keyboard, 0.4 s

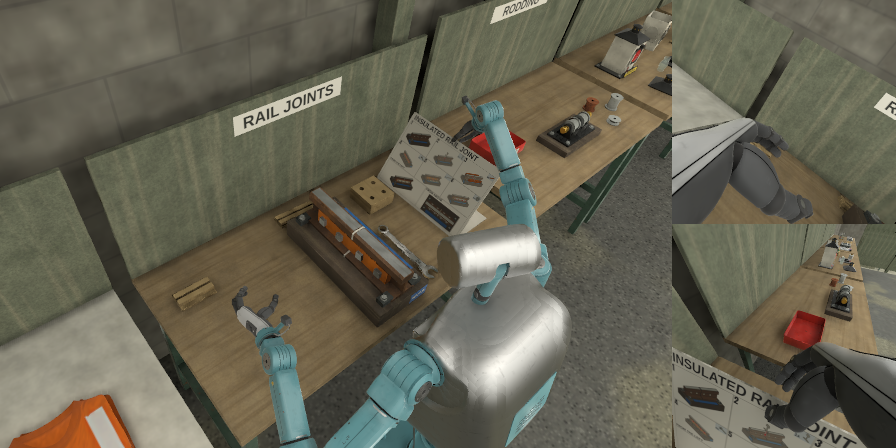R 532 1058 1420, -51 84 18, 72 32 61, 30, tips 15 24 124, 23 69 125, 6 69 125. L -119 1148 765, 16 26 95, 99 0 -17, 72, tips 15 -3 125, 24 -90 125, 6 -90 125. Base. Camera 1329, 6 74 67, 100 -8 0

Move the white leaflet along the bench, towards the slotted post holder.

R> a9 f19 s8
